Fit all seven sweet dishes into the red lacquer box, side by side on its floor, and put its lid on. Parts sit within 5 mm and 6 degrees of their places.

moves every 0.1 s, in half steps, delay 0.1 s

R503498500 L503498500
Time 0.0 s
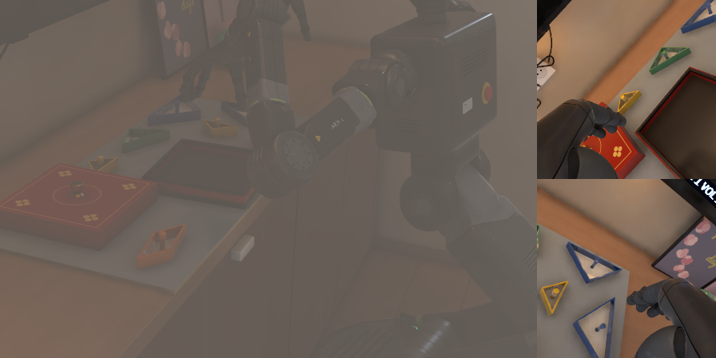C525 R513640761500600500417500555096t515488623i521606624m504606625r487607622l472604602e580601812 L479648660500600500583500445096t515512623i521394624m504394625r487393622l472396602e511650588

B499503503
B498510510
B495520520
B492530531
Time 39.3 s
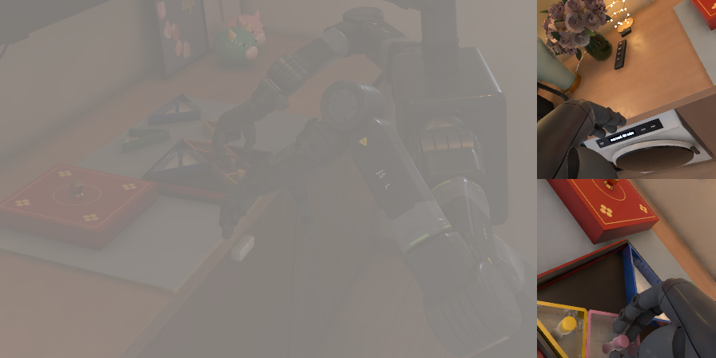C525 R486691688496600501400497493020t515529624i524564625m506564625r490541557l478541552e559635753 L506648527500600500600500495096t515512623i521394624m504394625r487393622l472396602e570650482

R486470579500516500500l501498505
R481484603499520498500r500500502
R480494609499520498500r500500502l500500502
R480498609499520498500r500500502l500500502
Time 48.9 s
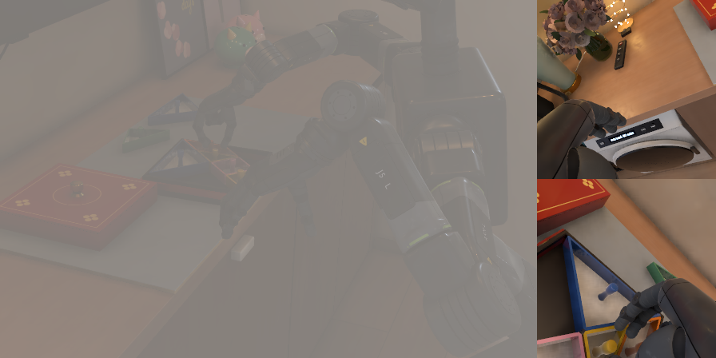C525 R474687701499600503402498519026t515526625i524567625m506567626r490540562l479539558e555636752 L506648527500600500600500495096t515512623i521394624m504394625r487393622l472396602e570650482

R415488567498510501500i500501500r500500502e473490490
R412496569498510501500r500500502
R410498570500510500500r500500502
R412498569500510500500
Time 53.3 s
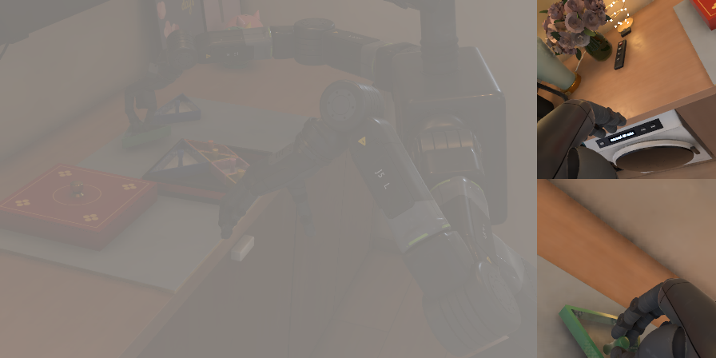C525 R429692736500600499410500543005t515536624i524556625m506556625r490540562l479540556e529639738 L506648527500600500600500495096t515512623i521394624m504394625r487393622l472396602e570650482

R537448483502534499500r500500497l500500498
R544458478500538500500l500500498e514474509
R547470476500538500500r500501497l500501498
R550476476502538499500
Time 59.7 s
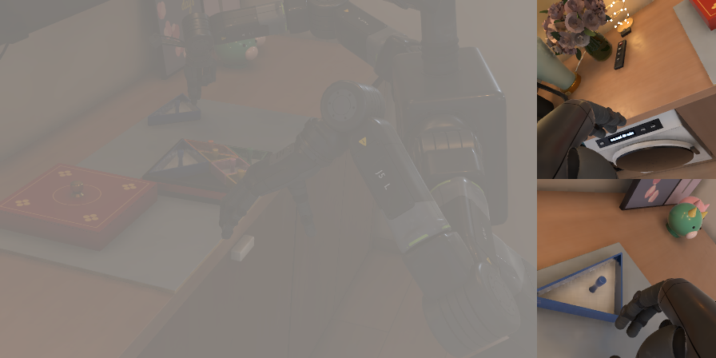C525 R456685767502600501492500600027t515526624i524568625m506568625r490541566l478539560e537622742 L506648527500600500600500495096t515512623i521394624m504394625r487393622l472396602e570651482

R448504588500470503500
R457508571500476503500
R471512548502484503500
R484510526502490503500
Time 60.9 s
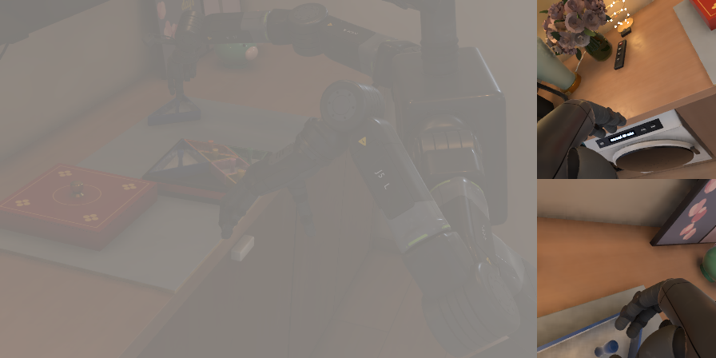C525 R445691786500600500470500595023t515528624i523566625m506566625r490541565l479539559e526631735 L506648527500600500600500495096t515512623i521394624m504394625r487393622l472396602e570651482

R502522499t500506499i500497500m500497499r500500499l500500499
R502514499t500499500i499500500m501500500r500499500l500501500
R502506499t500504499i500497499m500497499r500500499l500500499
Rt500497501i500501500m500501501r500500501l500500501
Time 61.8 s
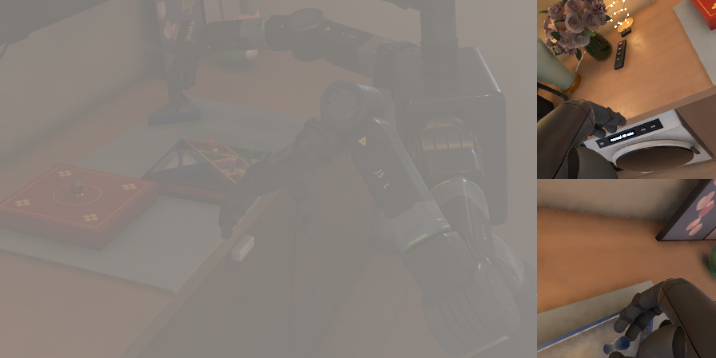C525 R445696786500600500470500595016t515531624i523563625m506562625r490540566l478539560e526634735 L506648527500600500600500495096t515512623i521394624m504394625r487393622l472396602e570651482

Rt500503500i500496500m500495500
Rt500503500i500496500m500495500
Rt500504500i500495500m500499500
Rt500499500
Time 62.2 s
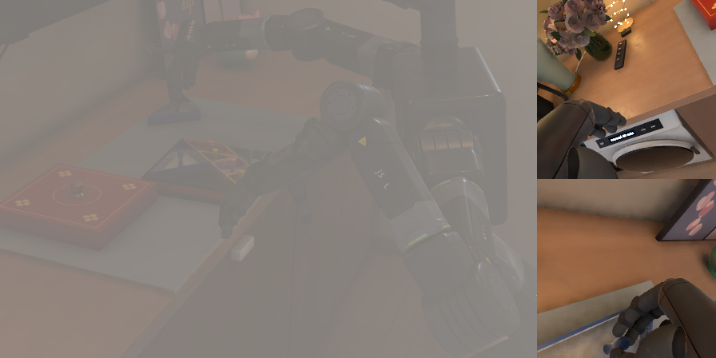C525 R445696786500600500470500595008t515534624i523558625m506558626r490540566l479539560e526634735 L506648527500600500600500495096t515512623i521394624m504394625r487393622l472396602e570651482

Ri500495500
Rt500504498i500499499m500496498
Rt500511497i499496498m500494497r500500498l500500498
Rt501512497m500494498r500500497l501500497
R502492499t501510497
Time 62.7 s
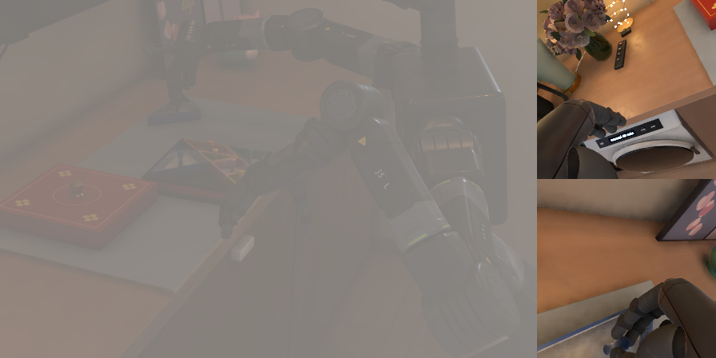C525 R445696786500600500470500595006t515535624i524555625m506557625r490540565l478539559e526634735 L506648527500600500600500495096t515512623i521394624m504394625r487393622l472396602e570651482

R504474495498496501500r500500497l501501497
R505452486498490501500i499496498m500494497r500500497
R511436460501480502500t500510497i499495498l500500498
R517436431501468502500t500511497i499494498m499493497r500500497l500500498
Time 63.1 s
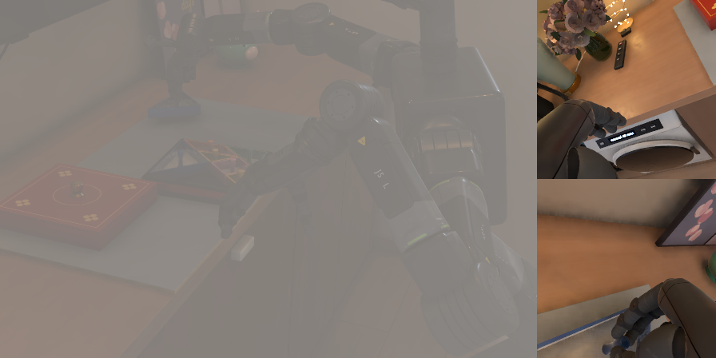C525 R445690784500600500465500594005t516536624i524556625m507557626r490540561l479540555e528631737 L506648528500600500600500495096t515512623i521394624m504394625r487393622l472396602e570651482

R522448412498462501500t500513496m499492497l500500498
R523462406497460500500r500501497l500501498
R521474403497460500500t501513496m500492496l500501498
R521480403498460501500r500501498l500501498e543490521
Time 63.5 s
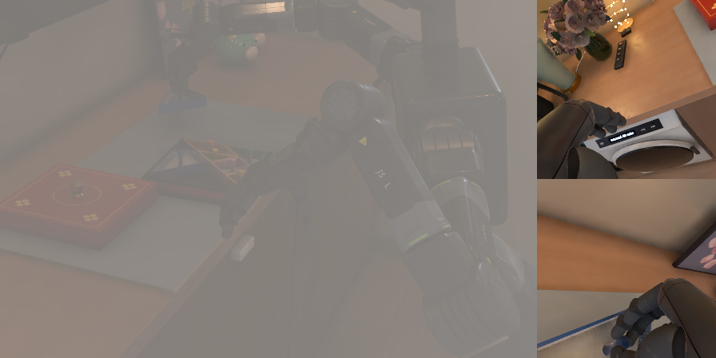C525 R449680766499600500441500581004t515536624i524555625m506557626r490541558l478540553e542624745 L506648527500600500600500495096t515512623i521394624m504394625r487393622l472396602e570651482

R521484403498460501500
R523488402498460501500
R521490403499460498500r500501499l500501499
R521492403499460498500
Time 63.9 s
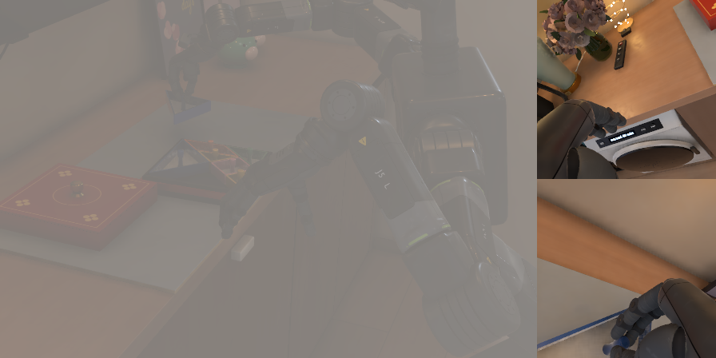C525 R453678746498600499421499561004t516536624i524555625m506557626r490541557l478541551e550623749 L506648527500600500600500495096t515512623i521394624m504394625r487393622l472396602e570651482

R521492403498460501500
R521494403498460501500r499501500
R521496403498460501500e501496502
R521498403498460501500e497494500
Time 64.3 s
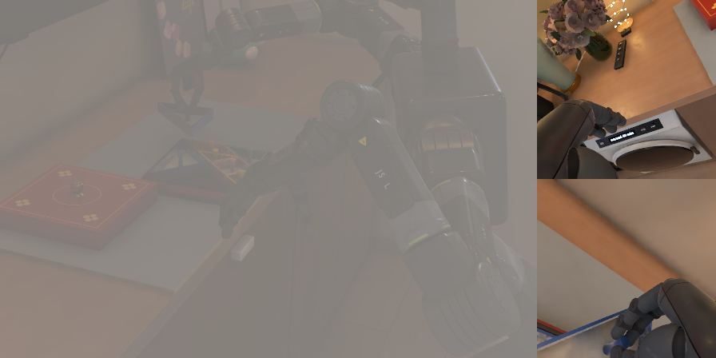C525 R458677725499600499406499535004t516536624i524555625m506557626r490542556l478542551e553624751 L506648527500600500600500495096t515512623i521394624m504394625r487393622l472396602e570651482

R521496403498460501500e495494496
R523498402498460501500e488496497
R519496404498462501500e484494495
R521498403498460501500e479494491
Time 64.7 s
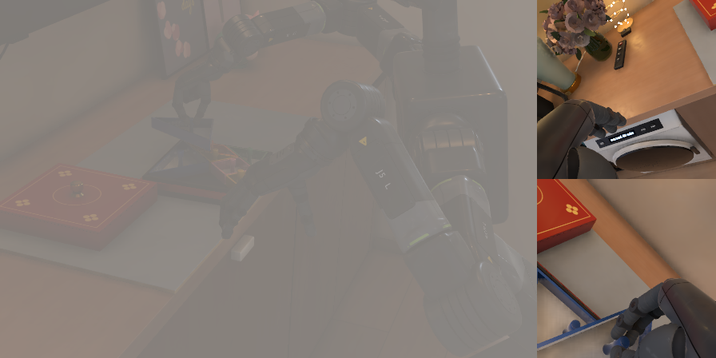C525 R462677705498600498400498507004t516536624i524555625m506557626r489543556l478542551e552623750 L506648527500600500600500495096t515512623i521394624m504394625r487393622l472396602e571650482

R522500405498460501500e475492489
R522502405498462501500e471492487
R520506411498464501500e467494485
R518512423498468501500e469494485
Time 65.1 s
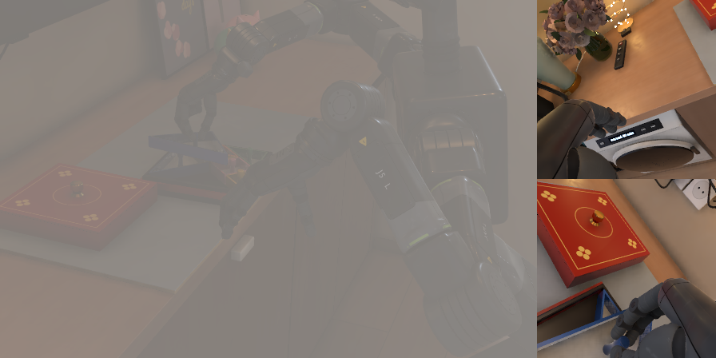C525 R466678684498600497402497479004t516536624i524555625m506557626r489543556l478542551e547621748 L506648527500600500600500495096t515512623i521394624m504394625r487393622l472396602e570650482

R514520448500476500500
R507524473501486502500
R505516489498492501500
hold
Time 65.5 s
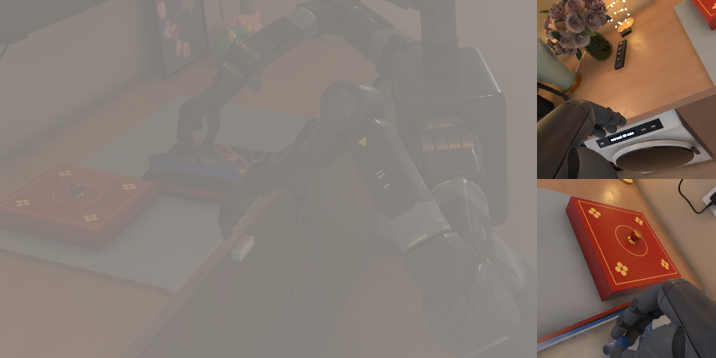C525 R468683674498600497407497464004t516536624i524555625m506557626r489543556l478542551e542621745 L506648527500600500600500495096t515512623i521394624m504394625r487393622l472396602e570651482

R501498502
hold
hold
hold
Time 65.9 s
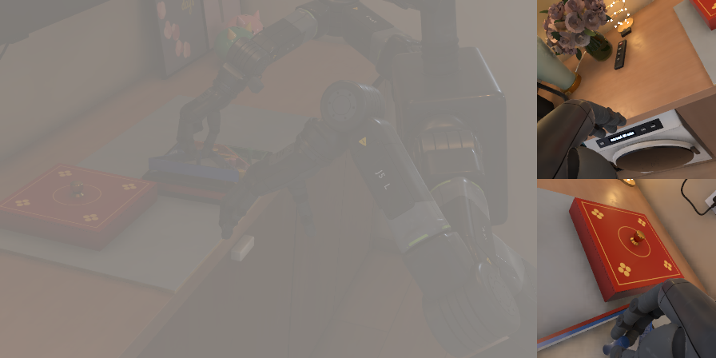C525 R468683674498600496407497463004t516536624i524555625m506557626r489543556l478542551e542622745 L506648527500600500600500495096t515512623i521394624m504394625r487393622l472396602e570651482

hold
R500496503i498496498m499491495
hold
hold
hold
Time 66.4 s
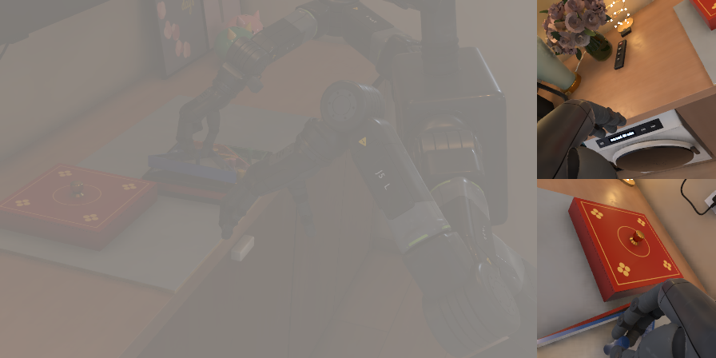C525 R468683674498600496407497463005t516536624i523556625m506556625r489543556l478542551e542622745 L506648527500600500600500495096t515512623i521394624m504394625r487393622l472396602e570651482

R504500499502494499500
R504504499504490499500
R504510499503492498500
R503514500502496499500
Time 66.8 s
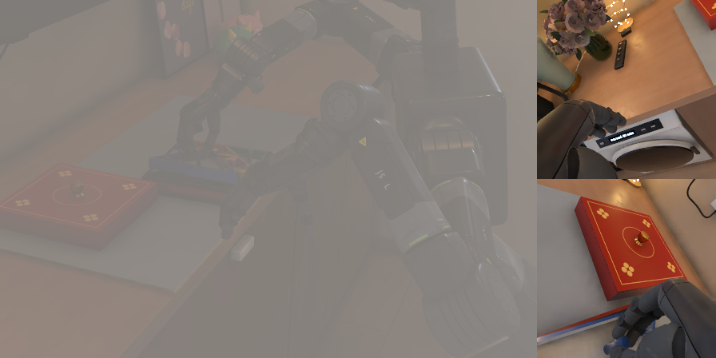C525 R469684674498600498409498459005t516536624i523556625m506556625r489543556l478542551e542622745 L506648527500600500600500495096t515512623i521394624m504394625r487393622l472396602e570651482

R501518502t499513495m500492496
R501522502
R503524500
R503520500
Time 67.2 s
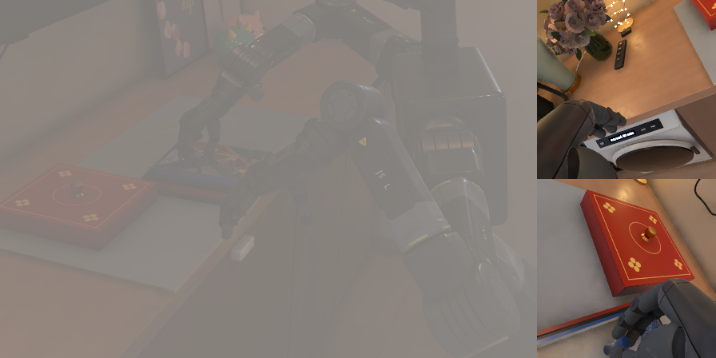C525 R469689674499600499409499458004t515537624i523556625m506557625r489543556l478542551e541623745 L506648527500600500600500495096t515512623i521394624m504394625r487393622l472396602e570651482

R501516502
R500512500t499510497i500497499m500493497
R500508500t500503499i500499500m500498499
R503504500t500499500i500501500m500501500
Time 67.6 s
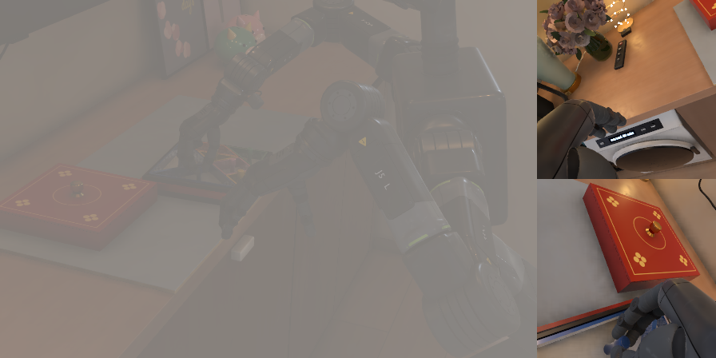C525 R469692674499600499409499458005t515536624i524556625m506557625r489543556l478542551e540625745 L506648527500600500600500495096t515512623i521394624m504394625r487393622l472396602e570651482

Rt500499500i500502500
Rt500498500i500502500m500502500
Rt500498500i500503500m500502500
R501498502t500498500m500502500
